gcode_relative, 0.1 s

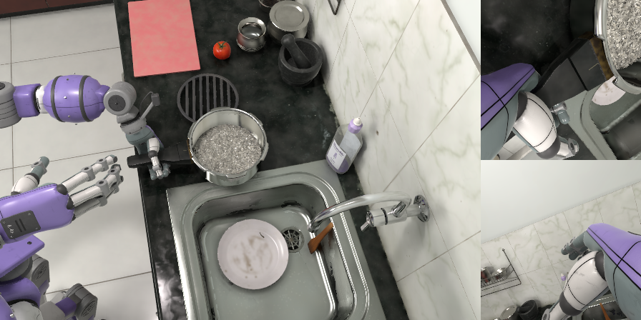R 265 -269 546, 86 22 -46, 38 -88 29, 96, tips 15 -12 123, 21 106 124, 4 106 125, -13 107 122. L 463 -217 67, -57 -79 -20, -31 -1 95, 18, tips 15 -14 124, 21 -46 117, 6 -48 113, -11 -49 112. Camera 132 -612 1180, 39 21 -90, 54 -84 4

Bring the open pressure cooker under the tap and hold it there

T2 G91 G1 X0.0 Y0.0 Z0.0 A0.0 B0.0 C0.0 S7.1
T2 M100 (index) -0.7 4.3 -5.3
T2 M100 (middle) 0.8 3.8 -5.4
T2 M100 (ring) 0.5 3.9 -4.1
